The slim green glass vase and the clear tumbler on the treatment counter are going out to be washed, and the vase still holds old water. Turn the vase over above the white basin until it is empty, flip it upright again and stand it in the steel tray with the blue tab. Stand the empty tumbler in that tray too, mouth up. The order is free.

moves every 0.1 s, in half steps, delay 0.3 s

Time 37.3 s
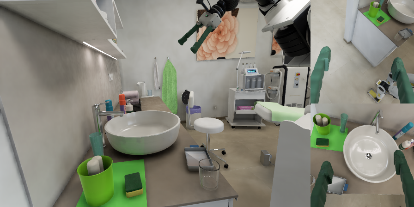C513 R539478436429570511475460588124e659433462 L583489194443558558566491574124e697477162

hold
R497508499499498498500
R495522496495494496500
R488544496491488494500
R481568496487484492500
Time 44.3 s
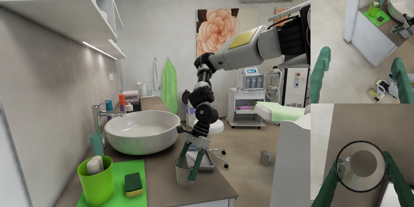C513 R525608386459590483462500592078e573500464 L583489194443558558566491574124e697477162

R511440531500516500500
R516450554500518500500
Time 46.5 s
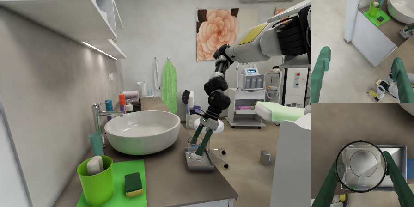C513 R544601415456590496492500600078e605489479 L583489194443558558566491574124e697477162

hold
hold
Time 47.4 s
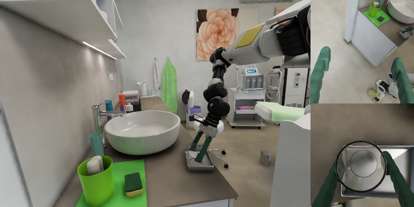C513 R543607414456590497492500600080e600493478 L583489194443558558566491574124e697477162

R500498500
R503488501501500497500
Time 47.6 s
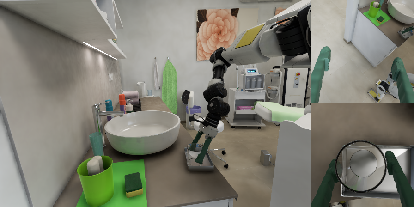C513 R543607414456590496492500600102e600493478 L583489194443558558566491574124e697477162

R507476500500500493500
R512456499499500488500
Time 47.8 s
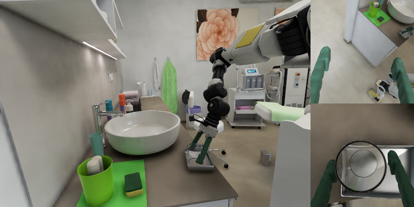C513 R543607414456590496492500600102e600492478 L583489194443558558566491574124e697477162

R518444502502500484500
R521438503503500483500
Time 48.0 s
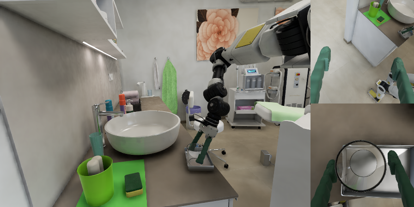C513 R544606414457590496492500600102e601491478 L583489194443558558566491574124e697477162

R521442503503502483500
R514454503503502486500
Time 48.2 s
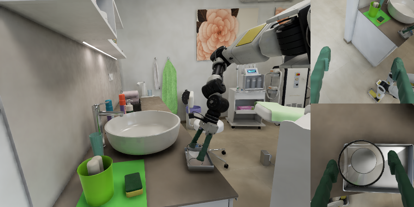C513 R545600414461592496492501600102e602489478 L583489194443558558566491574124e697477162

R509470503502500489500
R504486502
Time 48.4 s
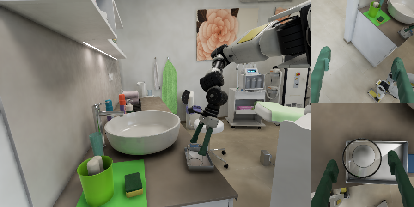C513 R547594414466594497492501600102e601488478 L583489194443558558566491574124e697477162

hold
R500500500
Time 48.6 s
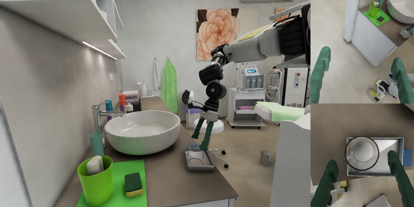C513 R549589414470595497492500600102e600487478 L583489194443558558566491574124e697477162

hold
R497498499
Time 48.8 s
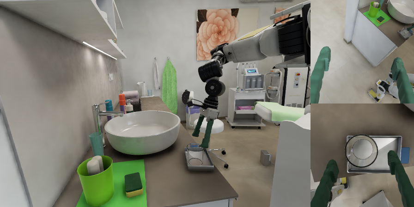C513 R549588414472596497492500600102e600487478 L583489194443558558566491574124e697477162

R484496498501502504500
R468494495498504508497e486494493
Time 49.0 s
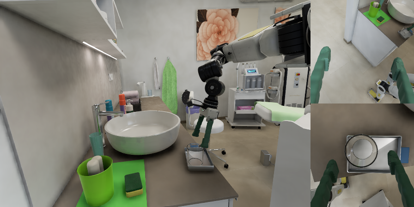C513 R549588414472596498492500600102e600487478 L583489194443558558566491574124e697477162

R443492490498506516500
R418486485500508522494
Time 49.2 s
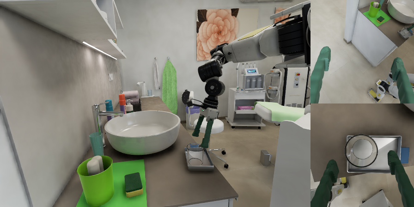C513 R549588414472596498492500600102e599487478 L583489194443558558566491574124e697477162

R403484480499508524500
R392480478500510529497
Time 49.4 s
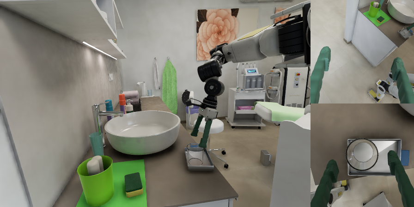C513 R545587414468595498494500600100e597486477 L583489194443558558566491574124e697477162

R389480478499510532500
R388480476499510532500
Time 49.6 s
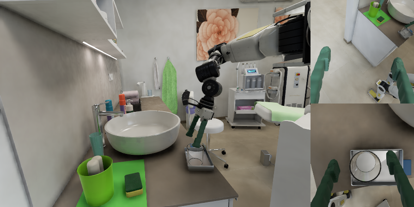C513 R538586412462593499496500600096e594486476 L583489194443558558566491575124e697477162

R389480478501510531500e446510473
R389480478502510532495e447512470
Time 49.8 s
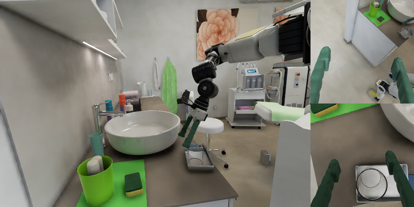C513 R526584410453588500500500600093e589487474 L583489194443558558566491574124e697476162

R387480479502510532500e451518470
R390486482504510531500e453524469
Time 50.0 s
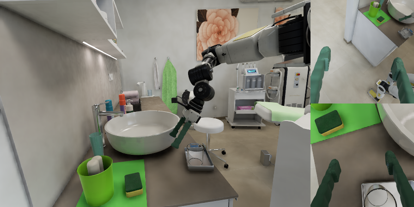C513 R511582407442581503504500600093e581490470 L583489194443558558566491575124e697476162

R387486486504510531500e455524468
R388488490504510531494e458526465
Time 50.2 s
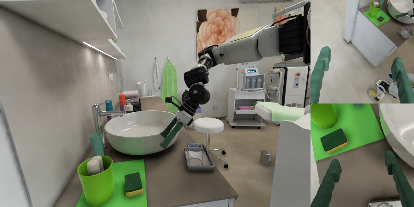C513 R502580405435576505507500600088e578490469 L583489194443558558566491575124e697476162

R388490497505510533500e456524462
R391494502505510533497e451520455
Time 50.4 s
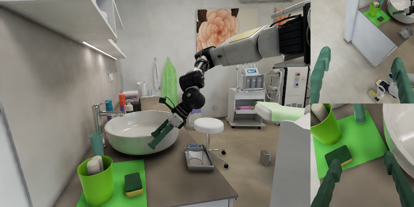C513 R490579403428569508511500599088e572492465 L583489194443558558566491574124e697476162

R404500511504508528500e449512452
R416502515505508526500
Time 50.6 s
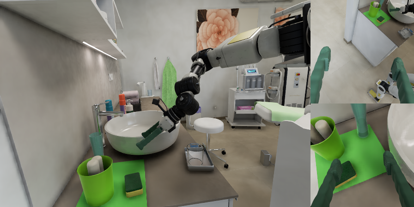C513 R475577402420558513516500599082e565496459 L583489194443558558566491575124e697476162

R436502516503506519500
R458502513503502515500
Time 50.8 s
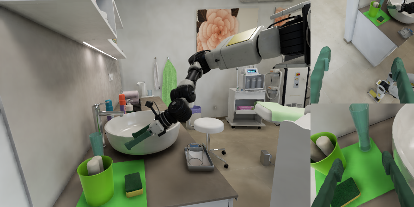C513 R467577402416551517519500598079e562497456 L583489194443558558566491575124e697477162

R479502509
hold
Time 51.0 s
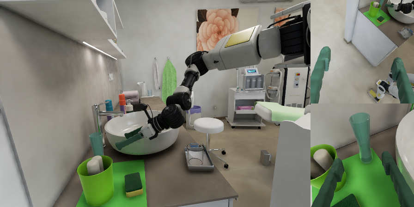C513 R458577404412543520522500598079e557498451 L583489194443558558566491575124e697477162

hold
hold
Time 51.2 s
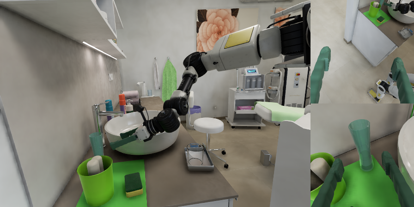C513 R452578406410538521523500597079e554499448 L583489194443558558566491575124e697477162

R488506503500502500500
R471514507
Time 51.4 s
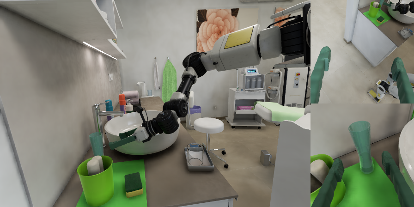C513 R452577406410537521523500597079e554499448 L583489194443558558566491575124e697477162

R450522512
R433530518
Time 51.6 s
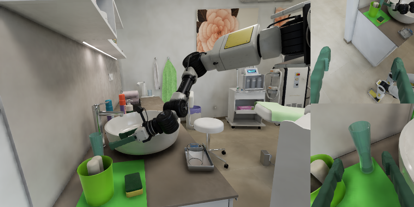C513 R452578406410537521523500597079e554499448 L583489194443558558566491575124e697477162

R421536521
R416538522
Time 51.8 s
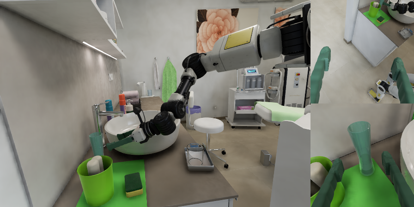C513 R446580407410537522524500597079e552502445 L583489194443558558566491575124e697477162

R427532517
R444524513
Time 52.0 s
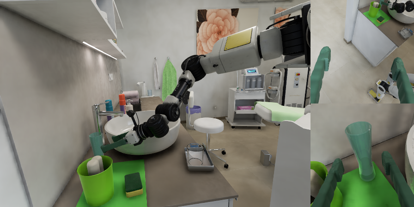C513 R440583409410537522524500597079e551503443 L583489194443558558566491575124e697477162

R463514510
R478510507
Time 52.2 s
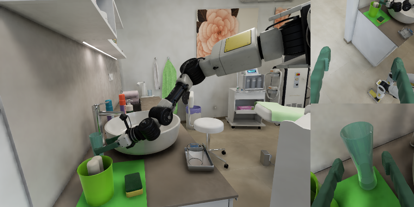C513 R429587412410537522524500597079e547509435 L583489194443558558566491575124e697477162

R489504502
hold
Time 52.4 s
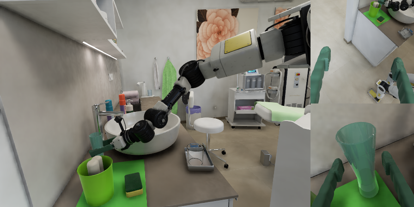C513 R426589413410537522524500597079e546510433 L583489194443558558566491575124e697477162

R500500500
R500500500500500500460
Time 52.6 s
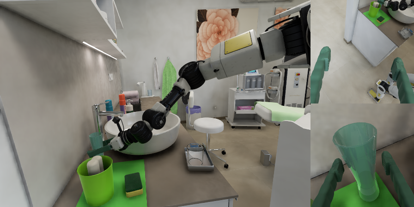C513 R424590413410537522524500597079e546511431 L583489194443558558566491574124e697477162

R500500500500500500460
R500500500500500500460
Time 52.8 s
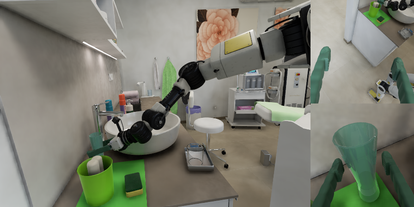C513 R424590413410537522524500597079e545511431 L583489194443558558566491574124e697477162

R500500500500500500465
hold
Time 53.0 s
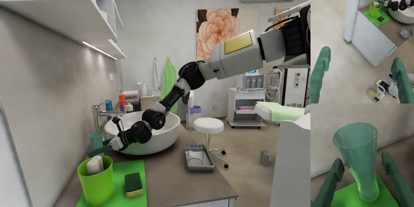C513 R424590413410537522524500597068e545511431 L583489194443558558566491574124e697477162

hold
hold
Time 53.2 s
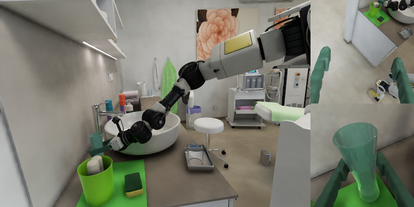C513 R424590413410537522524500597047e545511431 L583489194443558558566491574124e697477162

hold
R500486500
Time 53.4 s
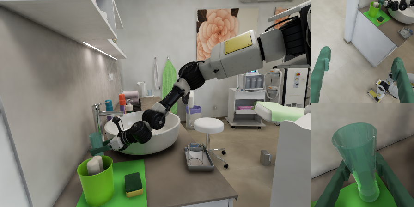C513 R424590413410537522524500597044e545511431 L583489194443558558566491574124e697477162

R501470502501500502500
R502442506502500506500e504462524
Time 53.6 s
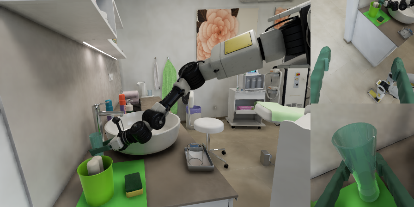C513 R424590413410537522524500597044e545511431 L583489194443558558566491574124e697477162

R505422511501500509500
R509404521503500515500
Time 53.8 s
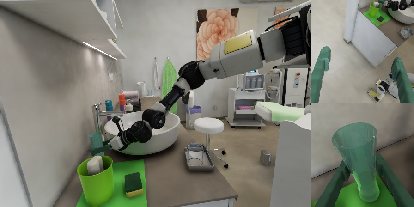C513 R424588413410537522524500597044e546511431 L583489194443558558566491574124e697477162

R515398526505500518500
R519398533505500523500
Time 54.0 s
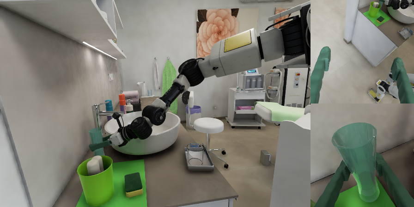C513 R424582414409535522524500597044e546508433 L583489194443558558566491574124e697477162

R524400539505500523500
R530408549507500524500e534476547
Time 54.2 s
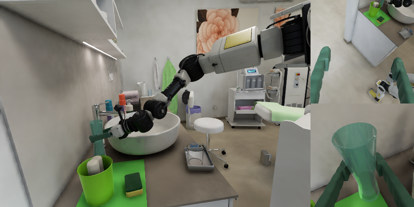C513 R425572416407530523524500597044e547503438 L583489194443558558566491574124e697476162

R536416558507500524500e542494549
R545436568505500523500e550504551
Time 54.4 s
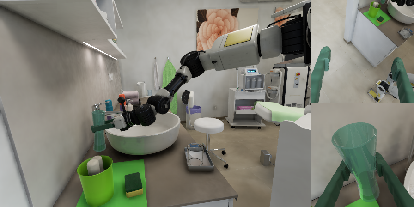C513 R428561420405522523524500597044e550498443 L583489194443558558566491574124e697476162

R552454578503500519500e559510552
R556484585503500515500e561518548
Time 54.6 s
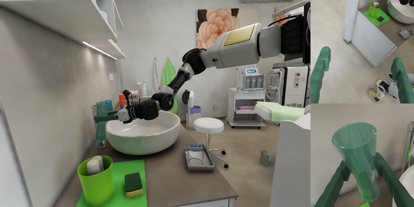C513 R431552425404514524524500597044e554495448 L583489194443558558566491574124e697477162

R556506585502500511500
R557526582
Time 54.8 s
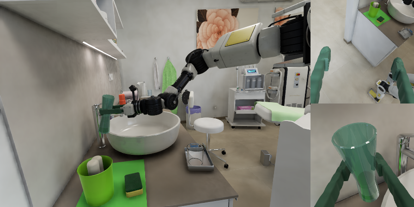C513 R438545435403505524524500597044e562496457 L583489194443558558566491574124e697477162

R554538577502500503500e547520527
R547542567e539522520
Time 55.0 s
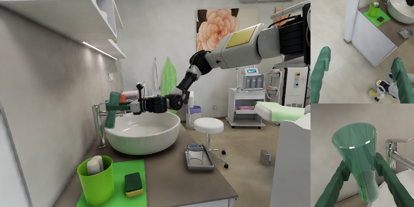C513 R442545442403502524524500597044e566496460 L583489194443558558566491574124e697477162

R539538556
R527528540
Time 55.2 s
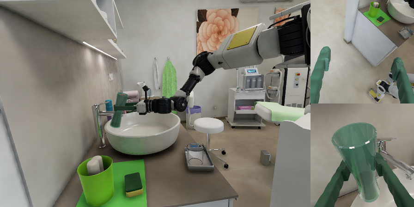C513 R448548450403501524524500597044e571498463 L583489194443558558566491574124e697477162

R518516527
R509508511
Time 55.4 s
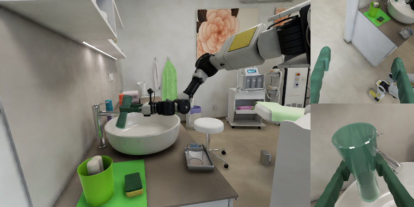C513 R454553458403500523523500597044e577501466 L583489194443558558566491574124e697476162

hold
R500498500
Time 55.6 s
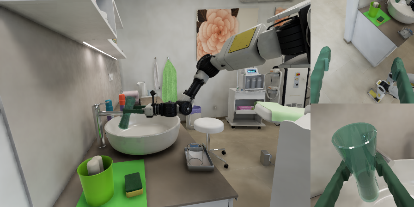C513 R456555461403500523523500597044e577501466 L583489194443558558566491574124e697476162

hold
hold
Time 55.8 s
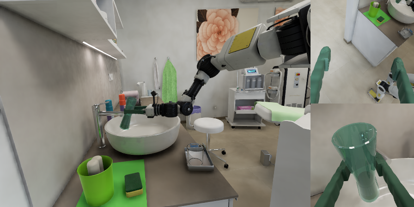C513 R456556462403500524524500597044e578502467 L583489194443558558566491574124e697476162

hold
R500498500477500505500
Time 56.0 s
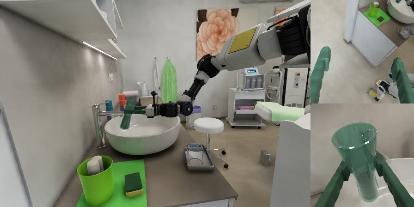C513 R456556462403500524524500597044e578502467 L583489194443558558566491574124e697476162

R500498500451500513500
R502500499427500520500
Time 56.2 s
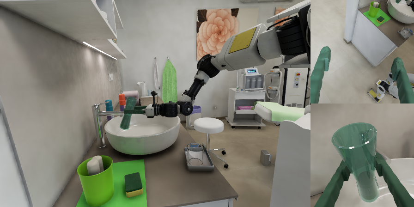C513 R456556462403500524524500597044e578502467 L583489194443558558566491574124e697476162

R502500499412500523500e506508501
R500498500402502522500
